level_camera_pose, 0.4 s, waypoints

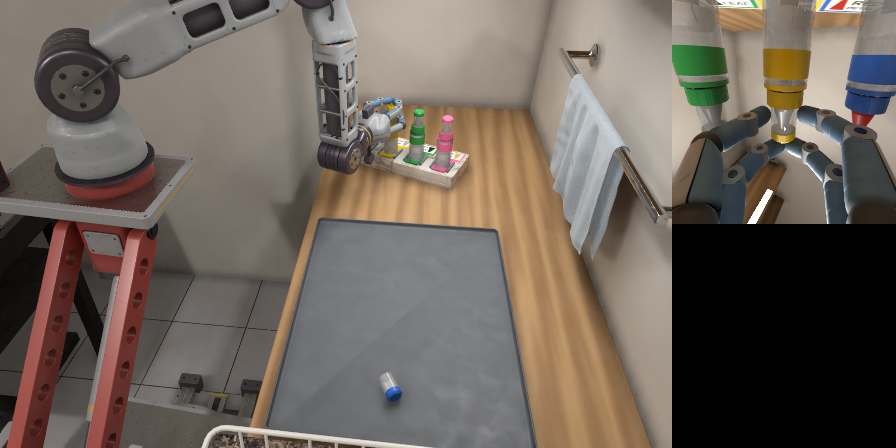R 130 577 1237, 52 -3 86, -85 6 52, 25, tips 19 -20 146, 18 21 146, -18 8 146, -18 -7 145. Base. Camera 739, -1 60 80, 100 1 0
R533644559552497586415506552025t500500500i500500500m500500500r500500500 B500500500

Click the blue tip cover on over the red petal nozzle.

R531644556552497586415506552040t499493500i500507500m500517501r500482501 B499500500
